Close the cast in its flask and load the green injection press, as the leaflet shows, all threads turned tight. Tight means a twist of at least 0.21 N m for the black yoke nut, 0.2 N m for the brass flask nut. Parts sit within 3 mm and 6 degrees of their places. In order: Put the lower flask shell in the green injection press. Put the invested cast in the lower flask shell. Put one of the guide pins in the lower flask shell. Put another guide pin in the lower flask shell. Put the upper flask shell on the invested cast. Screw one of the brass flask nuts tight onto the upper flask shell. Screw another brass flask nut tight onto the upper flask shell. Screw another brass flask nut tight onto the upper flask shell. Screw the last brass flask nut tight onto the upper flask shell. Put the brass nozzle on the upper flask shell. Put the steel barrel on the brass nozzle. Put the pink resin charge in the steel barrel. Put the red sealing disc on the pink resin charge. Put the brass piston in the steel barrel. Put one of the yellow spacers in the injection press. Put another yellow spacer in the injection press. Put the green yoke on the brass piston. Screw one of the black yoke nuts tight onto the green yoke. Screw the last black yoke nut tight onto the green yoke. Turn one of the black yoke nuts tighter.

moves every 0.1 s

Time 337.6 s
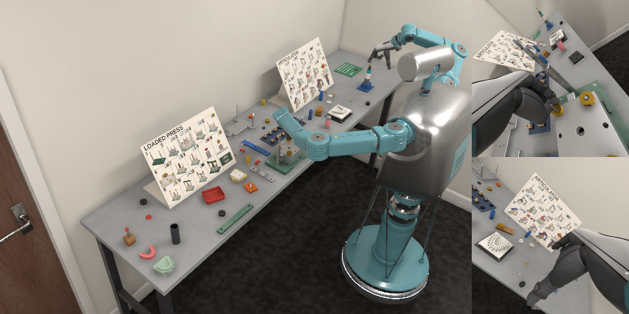C540 R682771760500600500425500566070t515488623i515603625m506543575e768751746 L561823670500600502462502408000t517449615i524441625m505442624e578768583

Lt498529508i500488501m501487502
Lt499519505i499495500
Lt500518506i499499500
Rt501503501i500498501 Lt499521506m500501499
R493500498500499500500t501509502i500492501 L498500496t499523507i500501500
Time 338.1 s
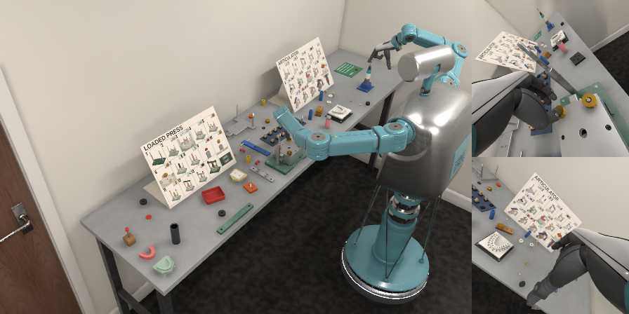C540 R682772760500600500425500566069t515489623i515602625m506543575e768751746 L561822671500600502462502408020t516465620i524430626m507430626e577767584

R484502497500498500500t500513501i500488500 L498492495
R471509496500496500500t500512500i500489500 L499479491499493500500t500515503
R462518496501495500500t500510499i500490499 L501463489500483501500t500495500
R458526495501494501500t500510500i500488500 L504457481500475500500t500490499
R456529494501493501500t500513500i500488500 L505458473500472500500
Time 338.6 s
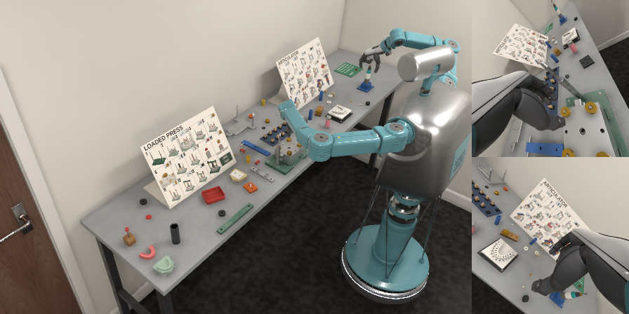C540 R667778758500600500420500560042t516506624i515584625m506543575e757747750 L562808665499600501482501402034t515480625i524431626m506431625e579761574

R455530494500493501500t500509500i500493500m500500499 L504461468500471500500e512479459
R455530494500493501500t500499500i500499500 L505463466500471499500e514482462
R456531495501493501500t500501500i500499500 L506464464500470499500e516490463
R457533495501493501500t500503500 L505465463499470499500
R457533495501493501500 L505465463499471499500
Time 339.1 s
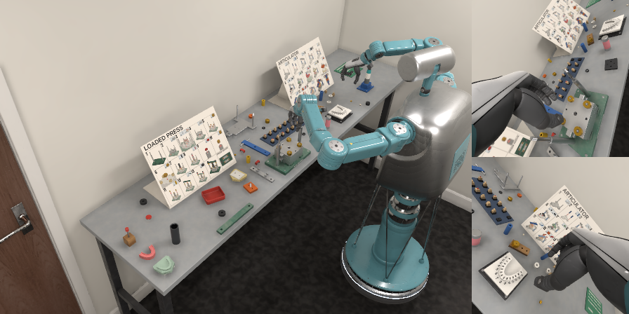C540 R643794755499600501413499549031t515514624i515577625m506544574e738748754 L564788647498600500534501406030t515476625i524431626m506431625e586754554

R458534495500493501500t500508499i500491499e461507502 L505466463500471499500
R459535495500493502500t501521496i502479495m500500497 L505469466500474499500
R460535495501493502500t499500500i500502500m500500501 L504472471499477499500
R461537496501493501500m500500501 L503479480499483499500
R463538496501494501500 L502486487500489499500
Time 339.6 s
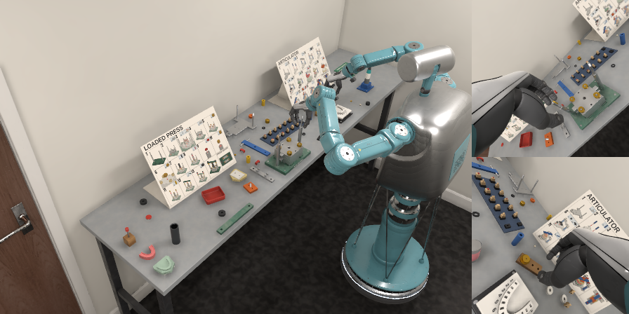C540 R622813752498600501407498538021t515522624i516572625m506543574e717754754 L567773631499600500571500430030t515476625i524431626m506431625e591753546

R469538497501494501500 L501493493500494499500
R477536497500495501500e477518494
R487528499500497501500t501499500e485513495
R495519500e495509498 L500500501
R499510501501499501500e498505499
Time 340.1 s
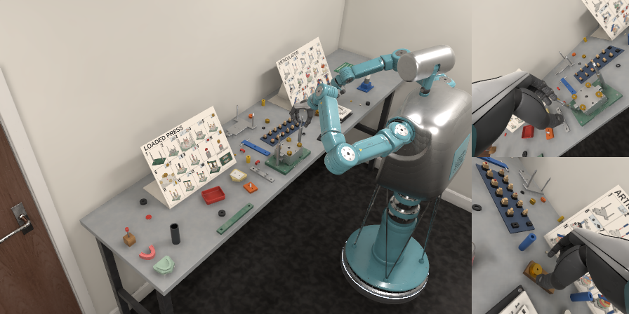C540 R612829751497600501405497531028t515517624i515576625m506543574e706762751 L567771629500600500575500434030t515476625i524431626m506431625e592752546

hold
hold
hold
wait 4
L499499501
hold
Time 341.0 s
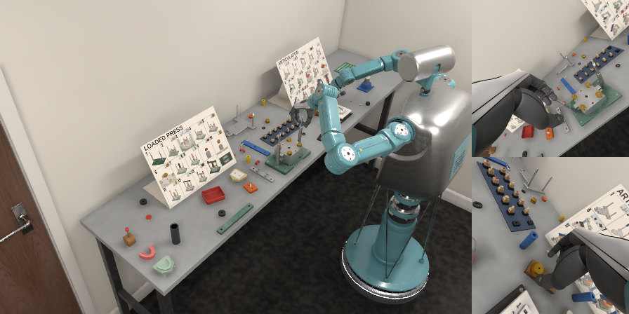C540 R612830751497600501405496531028t515517624i515576625m506543574e706763751 L567771629500600500575500433030t515476625i524431626m506431625e591752546

L500500500
hold
hold
R498510501
R497519503499501500500
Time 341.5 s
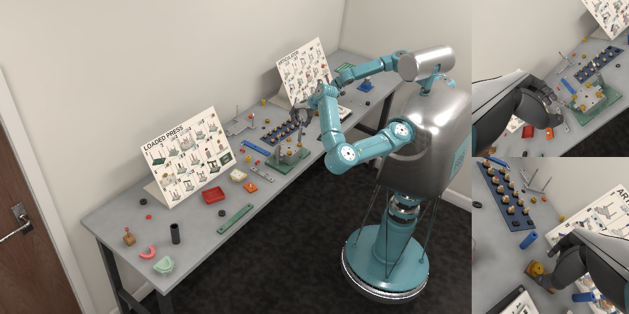C540 R611831751497600502405496531028t515517624i515576625m506543574e706763751 L567771629500600500575500433030t515476625i524431626m506431625e591752546

R497522503
R499518501
R500513500
R500508500
R500504500
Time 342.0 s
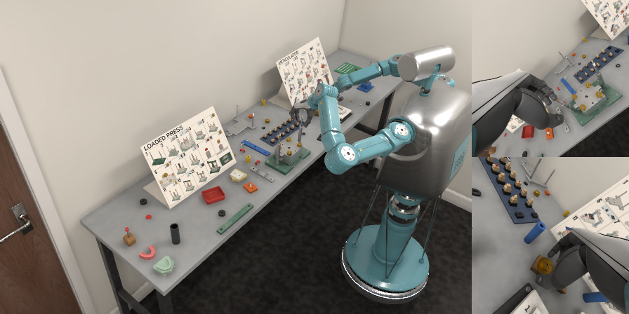C540 R611840752497600501405497531028t515517624i515576625m506543574e704769750 L567771629500600500575500433030t515476625i524431626m506431625e591752546

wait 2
Rt500503500i500498500
Rt500505500i500496500
Ri500496500
Rt500504500i500496500
Rt500504500i500496500
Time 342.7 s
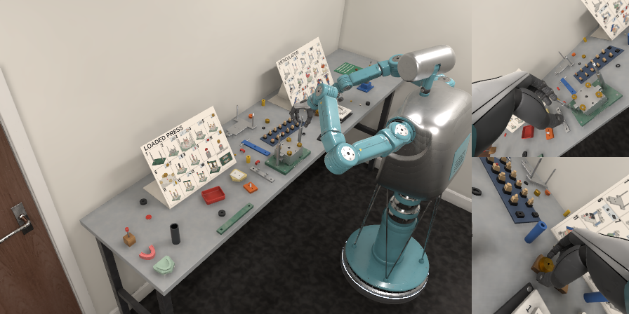C540 R611840752497600501405497531021t515522624i515572625m506543574e704769750 L567771629500600500575500433030t515476625i524431626m506431625e591752546

Rt500504500i500496500
Rt500504500i500496500
Rt500501500i500499500
Rt500505499i500495499m500500499
Rt500509498i501491498m500500497
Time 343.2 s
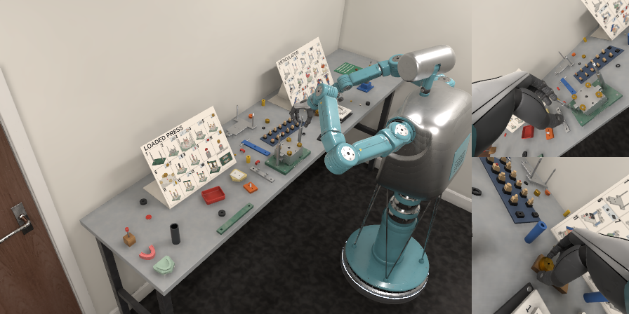C540 R611840752497600501405497531018t515524625i515570625m506543574e704769750 L567771629500600500575500433030t515476625i524431626m506431625e591752546

hold
Rt500509498i501490498m500500497
Rm500500497
Rt501507498i501492498m500500497
Rt500505499i500495499m500500497
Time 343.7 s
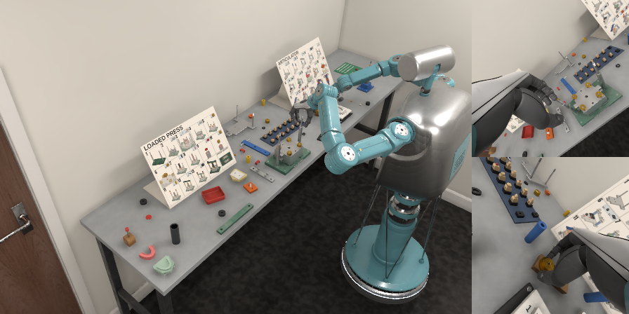C540 R611840752497600501405497531016t515525624i515569625m507544569e704769750 L567771629500600500575500433030t515476625i524431626m506431625e591752546

Rt500504499i500496499m500500497
hold
Rm500501500
Rm500500501
R500499500
R500497500
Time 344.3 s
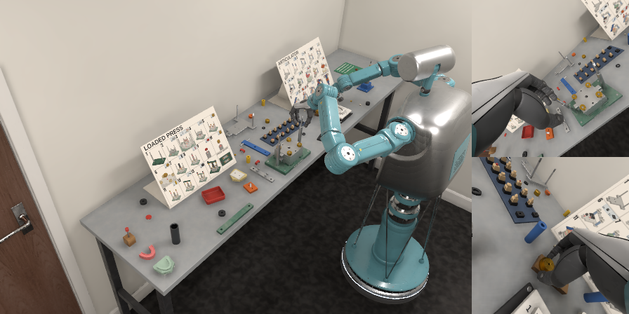C540 R611840752497600501405497531017t515524624i515569625m507544567e704769750 L567771629500600500575500433030t515476625i524431626m506431625e591752546

R500495500
R500494500
hold
R500498500
Rt500505499
Rt500506499i501494499
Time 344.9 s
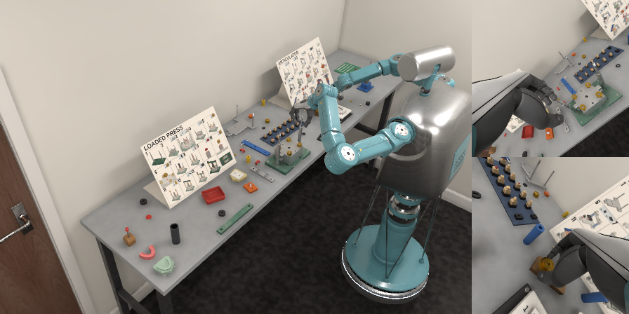C540 R611838752497600501405497531017t515524624i515569625m507544567e704768750 L567771629500600500575500433030t515476625i524431626m506431625e591752546

Rt500507499i501493499m500501499
R500499500t500509499i501492499m500501498
R500496500t500509498i501491498m500500497
R501489500m500500497
R502480499500501500500
R505470497500502500500m500501499e508482504
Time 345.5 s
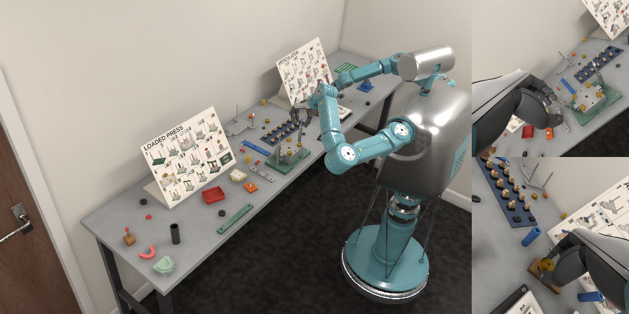C540 R611834751497600501405497532017t515525624i515568625m507544564e705766751 L567771629500600500575500433030t515476625i524431626m506431625e591752546

R512462494500502500500e515477506
R519457491500503500500e519474506
R524456489500503500500
R526457487500503499500
R527459487500503499500
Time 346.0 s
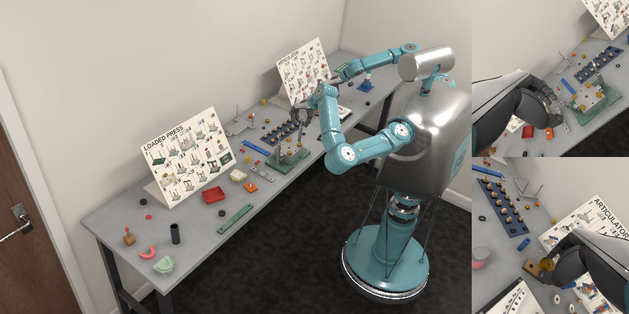C540 R621812747496600501407496537017t515525624i515568625m507545563e716753754 L567771629500600500575500433030t515476625i524431626m506431625e591752546

R527460486500503499500
R528460486500503500500
R529460486499503500500e525481499 Le500500500
R529461486499503499500e523480497
R527463487500503499500
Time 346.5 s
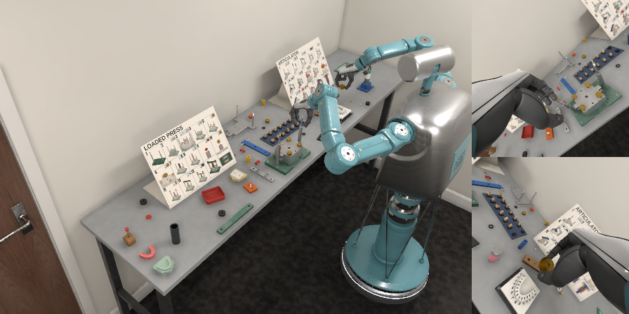C540 R636791740496600501409496542017t515525624i515568625m507545563e729744754 L567771629500600500575500433030t515476625i524431626m506431625e591752546

R521469489
R514477493
R507488496499501499500
hold
hold
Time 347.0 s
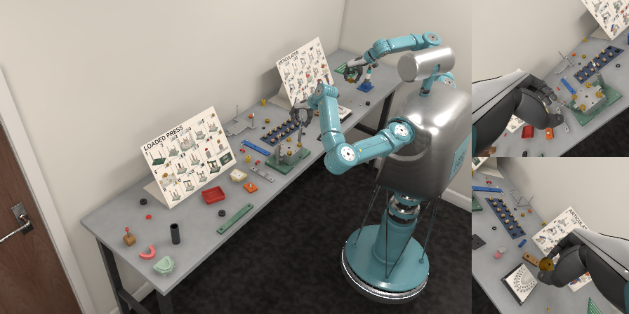C540 R643781736497600501410497544017t515525624i515568625m507545563e734740753 L567771629500600500575500433030t515476625i524431626m506431625e591752546

hold
hold
B500503500
B501509500
B502518500
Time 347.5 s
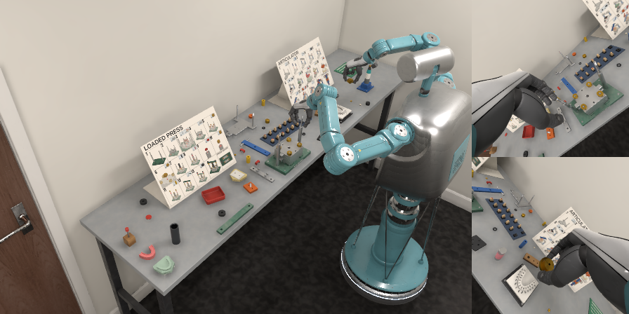C540 R641781735497600501410497544017t515525624i515568625m507545563e733740752 L565771628500600500575500433030t515476625i524431626m506431625e590752545

B502528500
L498501499500500500500 B502536500
B503543500
L500500499 B504550500
B504556500
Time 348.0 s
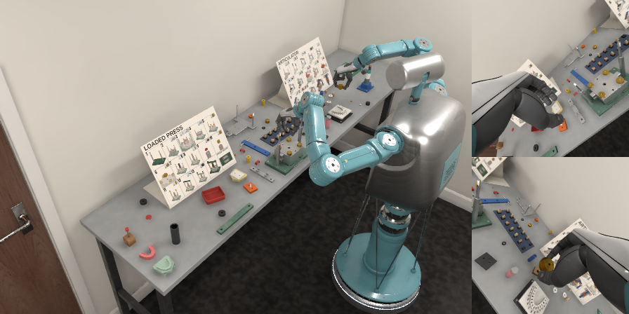C540 R625781719497600501410497544017t515525624i515568625m507545563e718740737 L549771611500600500575500433030t515476625i524431626m506431625e575752531

B505560501
B505563501
B505566500
B505568500
B505569500
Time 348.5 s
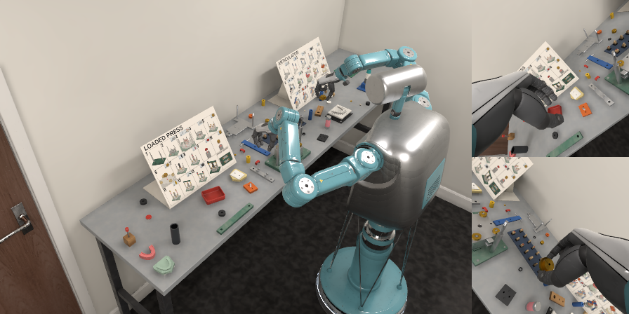C540 R598781693497600501410497544017t515525624i515568625m507545563e692740712 L523771585500600500575500434030t515476625i524431626m506431625e550752505

B505568500
B505566501
B505563501
B504560500
B504555500
